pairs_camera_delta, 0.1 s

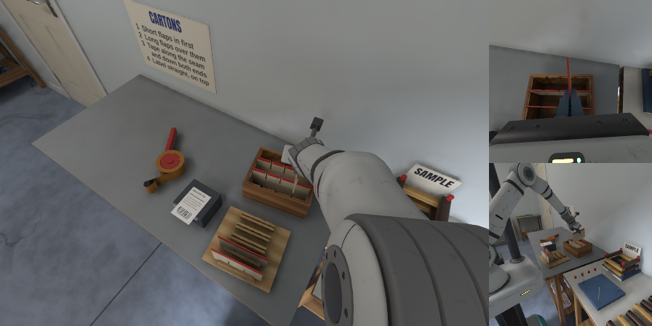R 172 -13 724, 17 0 99, 96 23 -17, 2. Base. Head 111 53. Camera 786, 0 -60 -80

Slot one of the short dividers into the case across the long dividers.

position x=+8 y=-5 z=+5 rotation rx=-2.7 ry=+2.0 rz=+4.3 grip=-2 | base forward=+0 left=+0 turn_left=+0.0
